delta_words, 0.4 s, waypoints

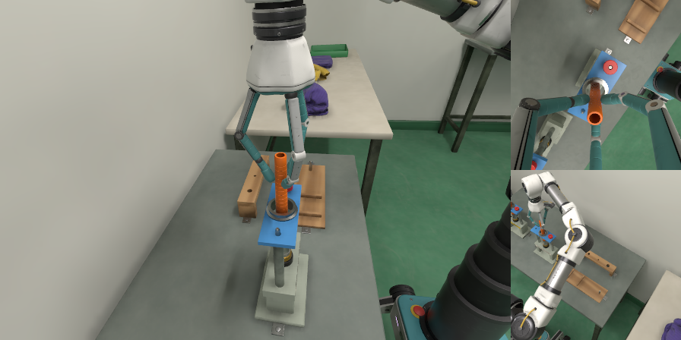R 24 254 343, 0 100 0, 98 0 -20, 17, tips 0 -17 199, 13 7 199, -12 6 200. Base. Camera 560, -4 57 82, 100 7 0

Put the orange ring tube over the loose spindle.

R up 9 tipaway 0 open 15t500490500i509505499m489506499
